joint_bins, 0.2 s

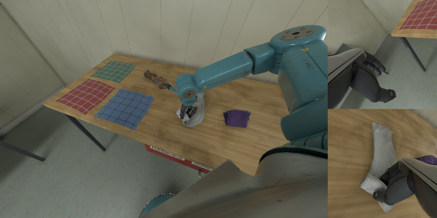R joints 108 55 -123 121 -108 83 -25, 413 -292 840, -2 30 -95, 7 -95 -30, 12, tips 15 32 125, 21 58 125, 4 59 125. L joints 96 75 -89 116 56 -70 65, 516 380 952, 0 0 -100, -95 -30 1, 50, tips 15 -14 124, 21 -79 125, 4 -79 125. Torso joints 265. Base. Head -28 50. Camera 153 -36 1315, 57 -30 -77, -47 -88 0

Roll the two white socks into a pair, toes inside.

129 147 133 125 138 110 103 25 128 128 128 128 128 128 128 128 128 128 128 128 128 128 128 128 133 128 128 128 128 128 128 128 128 128 128 128 128 128 128 128
